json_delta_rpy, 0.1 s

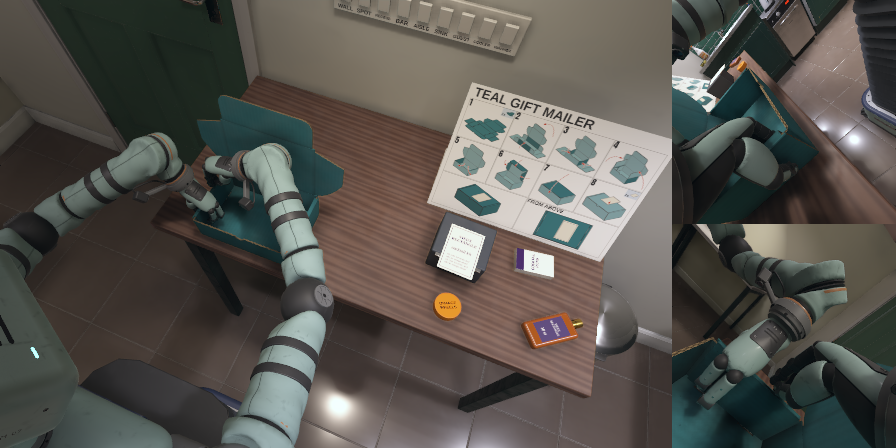R 594 127 895, 1 34 -94, 2 94 34, 0, tips 12 39 101, 20 44 106, 3 39 104. L 534 131 829, -1 12 -99, -5 99 12, 4, tips 13 -31 103, 17 -47 104, 4 -48 103. Base. Camera 176 -320 1686, 46 17 -87, 37 -93 2

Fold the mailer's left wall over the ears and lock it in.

{"right": {"position": {"x": 0.6, "y": -0.2, "z": -4.7}}, "left": {"grip": 0.00, "thumb": {"thumb_x": -2.0, "thumb_y": 14.0, "thumb_z": 5.0}, "index": {"index_x": 0.8, "index_y": -7.0, "index_z": 3.0}, "middle": {"middle_x": 0.0, "middle_y": -4.0, "middle_z": 3.0}}}
